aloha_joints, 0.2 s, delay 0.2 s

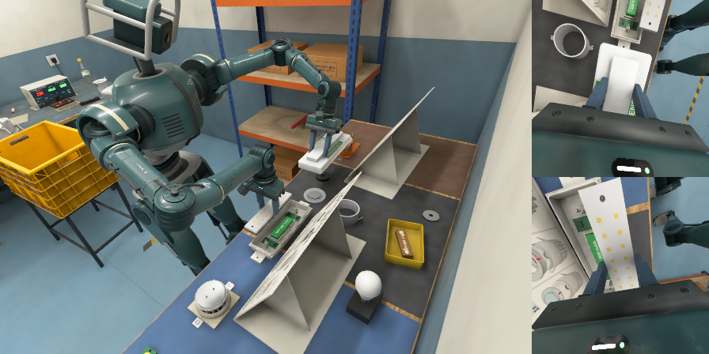R joints 75 20 -94 100 -105 84 1, 401 -24 81, 0 0 -100, -99 17 0, 47. L joints 102 50 -113 91 117 -67 113, 490 214 178, -6 -35 -94, -99 16 0, 43. Torso joints 427. Base. Camera 771 -630 754, -41 68 -61, 89 45 -10
[1.781, 0.868, -1.964, 1.587, 2.043, -1.177, 1.976, 0.39, 1.314, 0.349, -1.635, 1.752, -1.837, 1.464, 0.020, 0.43, 0.427, 0.000, 0.000, 0.000]

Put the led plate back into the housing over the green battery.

[1.782, 0.868, -1.965, 1.589, 2.042, -1.178, 1.979, 0.30, 1.302, 0.326, -1.632, 1.573, -1.827, 1.423, -0.131, 0.34, 0.427, 0.000, 0.000, 0.000]
